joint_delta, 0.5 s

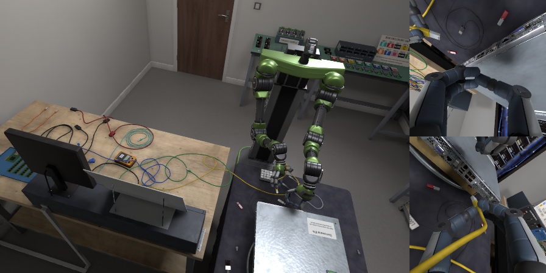R joints -21 23 103 4 -82 51, 731 -30 936, 94 -11 -31, 18 -62 76, 3, tips 0 -8 144, 12 8 144, -12 16 147. L joints -12 65 47 -12 -76 -114, 850 28 980, 18 -45 -87, 72 66 -19, 0, tips 0 4 129, 12 -5 131, -12 -5 131. Torso joints 480. Base. Camera 1616 -358 2107, -70 -11 -70, -23 97 8

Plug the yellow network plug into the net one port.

R503508476501516497497t500517491i500479489m500500500 L499499502495503497500t500499500i500501500m500501500 B500500500
